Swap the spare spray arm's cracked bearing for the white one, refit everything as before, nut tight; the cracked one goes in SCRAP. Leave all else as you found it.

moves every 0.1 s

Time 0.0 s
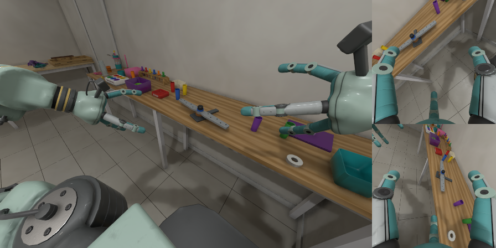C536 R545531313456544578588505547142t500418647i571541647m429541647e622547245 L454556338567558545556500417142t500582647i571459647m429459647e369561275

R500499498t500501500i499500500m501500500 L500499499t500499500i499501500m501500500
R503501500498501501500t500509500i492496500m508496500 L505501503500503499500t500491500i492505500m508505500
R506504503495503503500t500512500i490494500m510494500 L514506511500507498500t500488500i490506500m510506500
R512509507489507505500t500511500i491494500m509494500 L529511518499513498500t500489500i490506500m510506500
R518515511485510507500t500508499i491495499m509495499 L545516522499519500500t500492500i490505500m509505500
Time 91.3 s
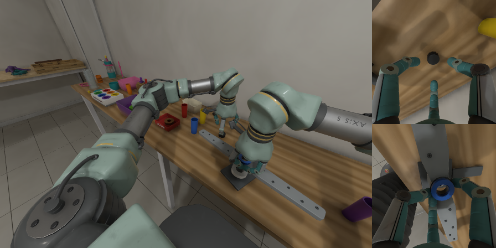C536 R546589315507599509600494493027t500489643i543522647m495500641e598536268 L543595375511598514440495580064t500539646i535480646m465480647e468547357

R501504499501500501500e503510500 L502506501495500504500
R502506498 L504513502491500507500t500496500i497502500m505502500
R501507498 L505519503489500509500t500496500i497502500m503502500
R501507498 L505524502490500508500t500500501i499501500m500501500
R500508499 L503525501493500506500t500496499i495503499m506504498
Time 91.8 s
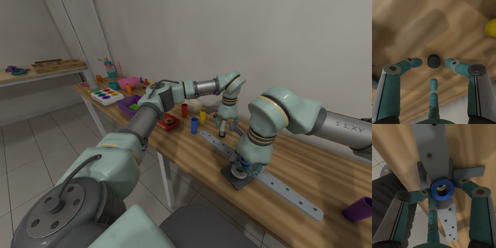C536 R546591315506599509600495493027t500489643i543522647m495500641e599539268 L544600376503600504440499580053t500534646i531482646m470483647e474548356

L501524500496500503500t500499500i498501500m501501500
L500520499t500495499i495503499m506503499
Lt500489497i488507496m512507496
Ri464476486m518497488 L500506498t500501501i500500501m499499501
Lt500504501m495497501
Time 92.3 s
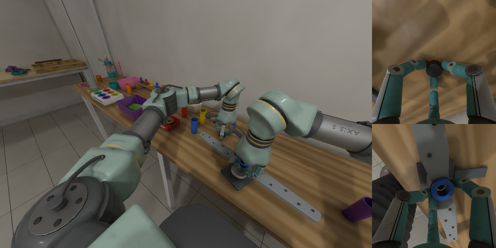C536 R546593315506599509600495493027t500489643i543522647m495500641e599540268 L544608376500600500440500580034t500526645i522487644m479488644e476552356

hold
hold
Li502499500
R500499498
R500501498 Li502499500
R500503498
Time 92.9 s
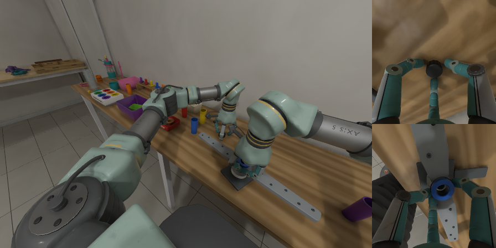C536 R546593315506599509600495493027t500489643i543522647m495500641e599540268 L544608376500600500440500580050t500533646i528484646m471483646e476552356

R500505498 Li502499501
R500505499
R500506499
R500506499i461481486m516494488
R500506499
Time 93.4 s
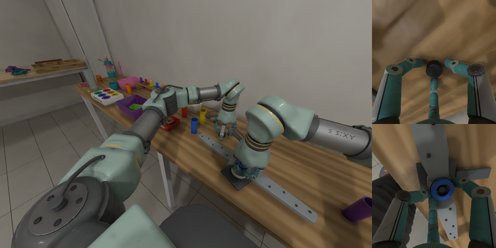C536 R546596315506599509600495493027t500489643i542523647m495500641e599542269 L544608377500600500440500580050t500533646i529483647m471483646e476552356

R500506498
R500506498i464477486
R501506498
R501505498i465474486
R501504498
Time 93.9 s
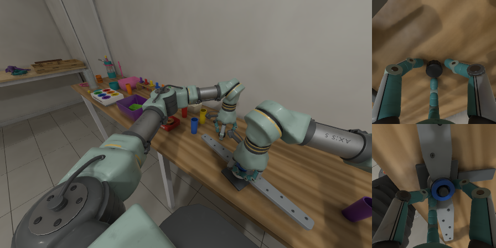C536 R546599315506599509600495493027t500489643i541524647m494499641e600544269 L544608377500600500440500580050t500533646i529483647m471483646e476552356

R500503498
R500502499
R500502499i465475486m517496488
R500503499
R500504499
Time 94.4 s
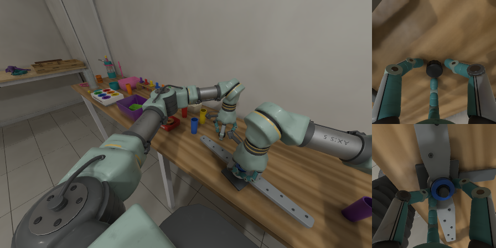C536 R546600315506599510600495493027t500489643i542523647m494500641e600545269 L544608377500600500440500580050t500533646i529483647m471483646e477552356

R500498499
Li501500500
hold
hold
Ri465475486m517496488
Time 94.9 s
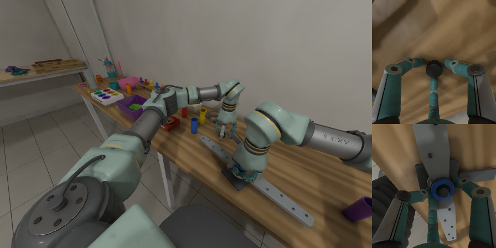C536 R546600315506599509600495493027t500489643i542523647m495500641e600545269 L544608377500600500440500580051t500533646i529483647m471483646e476552356

hold
R500499498t500510494i474482492m512497492 Lt500495500i496502500m504502500
R500499498500501500500t500503498i492495499m504499498
Rt500499500i500501500m499500500 Lt500495500
Rt500498500i501502500m498501500 Lt500495500i496502500m504502500
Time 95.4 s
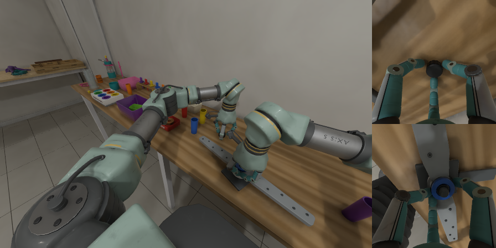C536 R546600315506599509600495493030t500488643i545523647m494500641e600545269 L544608377500600500440500580042t500528646i526485647m475485646e476552356

Rt500497500i502502500m497502500 Lt500495500i496502500m504502500
Rt500494501i502502500m495503501 Lt500495500i496502500
Rt500475502i510507499m476516504 Lt500495500i496503500m504502500
R500499499t500460502i516511500m467522505 Lt500495500i496503500m504502500
Rt500460501i518512500m466522504 Lt500495500i496503500m503502500
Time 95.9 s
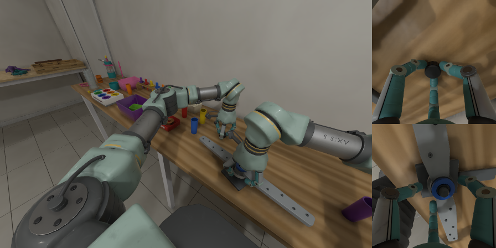C536 R546600315506599509600495492078t500458646i557532647m470516646e600545269 L544608377500600500440500580031t500521647i522487647m480488647e476552356

Rt500479501i511507500 Lt500499500i499500500m500501500
R500496499t500495500i502502499m489508500 Lt500491496i488507495m511507495
R500486499t500502501i497498500 Lt500483491i477513487m522513487
R500474499i495497499m498502500 Lt500477487i471517481m529517481
R500465498i495497500 Li472516482m527516482
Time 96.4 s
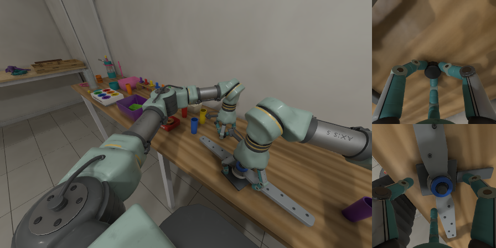C536 R546596315506599509600495492102t500446647i560534647m454527646e599543269 L544608376500600500440500580027t500519646i520488646m481489646e476552356

R501463500502501501500i494497500
R507466505504505504500i494497500
R516472515507509507500i494497500
R530479528508513510500i494496500
R540487540509514512500i494496500e518518488
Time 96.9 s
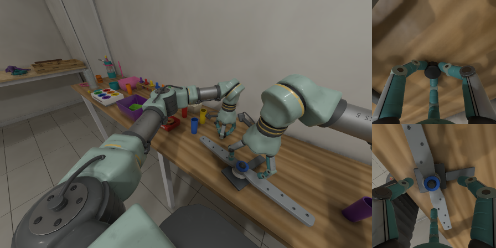C536 R551585320500599515599502484096t500446647i552530647m454527646e602537266 L544608377500600500440500580026t500518646i520488646m481489646e476552356

R548495548509514512500i494497500
R550502551509514512500 L500496498
R552510551508513512500 L499485498501499499500
R550516550508513512500 L499472495503497497500
R547523546508514513500 L499455486507493493500
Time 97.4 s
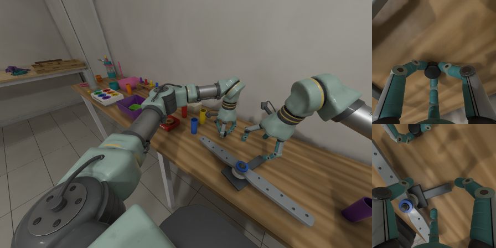C536 R568587340487596526592521468092t500446647i547527646m454527646e606546263 L544604376502600502439500579026t500518646i520488646m481489646e475551356

R540528540508514513500 L500445474510489490500
R529529527507512511500 L500442458510487489500
R517527515505509509500 L501445445508486490500
R508523506 L502453435504486491500
R504520501502503503500 L502462429501486493500
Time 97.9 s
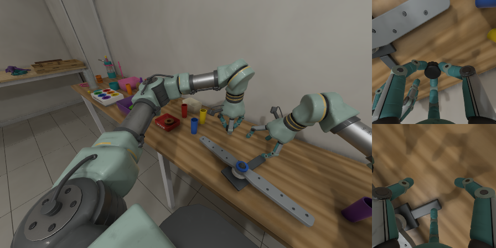C536 R577597350479592534584534458092t500446647i547527647m454527646e607557263 L545585360513598514427500568026t500518646i520488646m481489646e469543356

R501518500 L503470425498486496500
R500516499 L503478423496486498500
L504488421493485501500
R500509499 L504499423491484504500
L504513433489483508500
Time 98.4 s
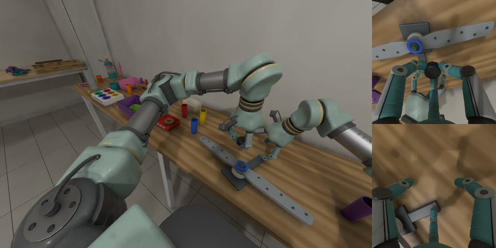C536 R578601350479592534584535458090t500446647i547527647m455524645e607561263 L547579332512599510415505553026t500518646i520488646m481489646e478541355

Rm497503502 L504524447488484511500
Rm497504502 L503529466490487510500
Rm496505502 L501528481493491508500
Rm496506503 L500519492496495505500
Rm496507503 L499511497
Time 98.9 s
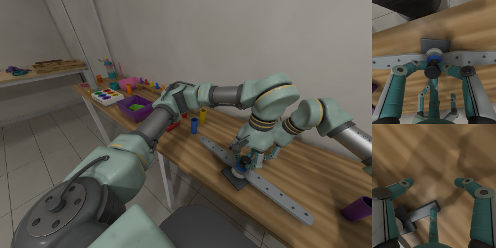C536 R578601350479592533584535457090t500446647i547527647m455524645e607560264 L548588321501600501408501540026t500518646i520488646m481489646e488548353

Rm495507503
Rm495508502
hold
Rm494508501
Rm493509501 Lt500479489i473517483m527515483
hold
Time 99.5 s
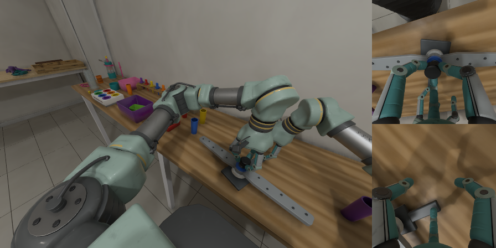C536 R578600350479592533584535457091t500446647i547527647m455525646e607560264 L548589321500600500408500539026t500518646i520488646m481488646e489549353

Rm493510501
Rm492510501
hold
Rm492511501
Rm491511501
hold
L500499500
Rm490511500 L500500501i472515483
Rm490512500
hold
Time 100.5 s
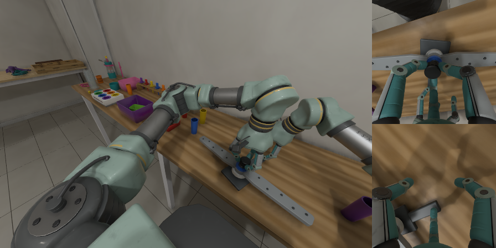C536 R578600350479592533583535457091t500446647i547527647m455526647e607560264 L548589321500600500408500539026t500518646i520488646m482488646e489549353

Rm490512500
hold
Rm489512500
Rm489513500
hold
R499508499
Rm488513500
hold
R500508499
hold
Rm487513499
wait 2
L500500500
R500508498m487513499 L499501501
L499503501
L499504501
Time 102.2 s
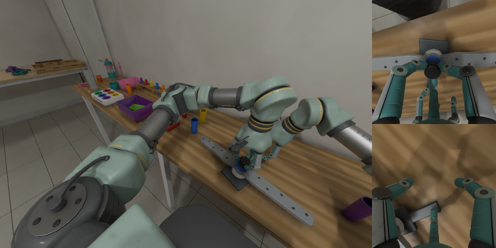C536 R578600350479592534584535457092t500446647i547527647m454527647e607560264 L547590321500600500408500539026t500518646i520488646m482488646e488549353

L500504500
Rm486513499 L500504499i472515482m526517483
L500503499
L500503499
Rm486514499 L500503499
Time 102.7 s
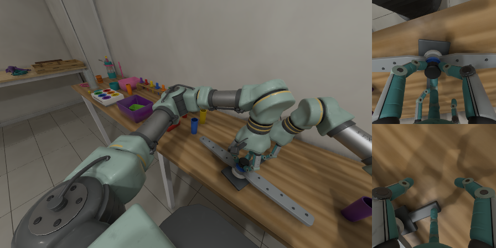C536 R578600350479592534584535457092t500446647i547527647m454527647e607560263 L547591321500600500408500539026t500519646i520488646m481489646e488550353

L500503499
hold
L501503500
hold
Rm485514499 L500499499
hold
Li473516483m527515483
R500508498
hold
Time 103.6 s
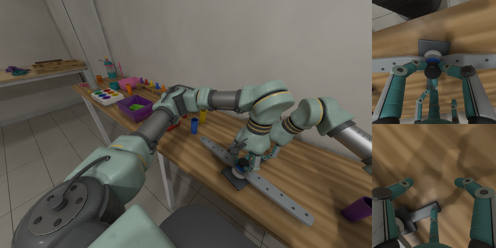C536 R578600350479592534583535457092t500446647i547527647m454527647e607560263 L547592321500600500408500539026t500519646i520488646m481489646e488550353

hold
Rm484514498 L501500500500504500500
L501500500500523500500
L501500500500545500500
L502500500500563500500
L502500500500573500500
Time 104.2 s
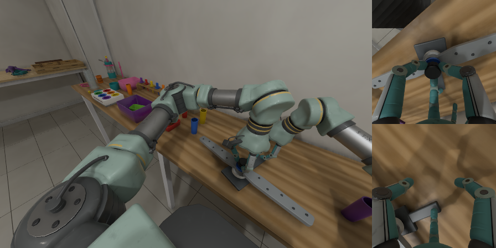C536 R578600350479592534584535458092t500446647i547527647m453527646e607560263 L548592321500600500432500574026t500519646i520488646m481489646e487548353

L502500500500577500500
L502500499500579500500
L502500499500579500500
L502500498500579500500
L502500498500579500500
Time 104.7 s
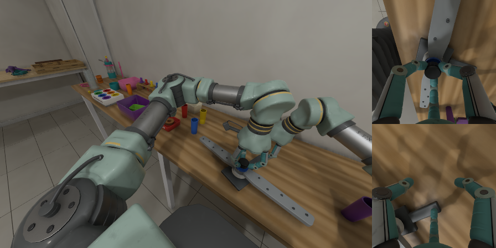C536 R578600350479592534584535458092t500446647i547527647m453527646e607560263 L548592321500600500526500597026t500519646i520488646m481489646e486540353

L501500498500579500500
Rm484513498 L501500498500579500500
L501500498500579500500
L500500497500579500500i474517483m528514482
L500500497500579500500
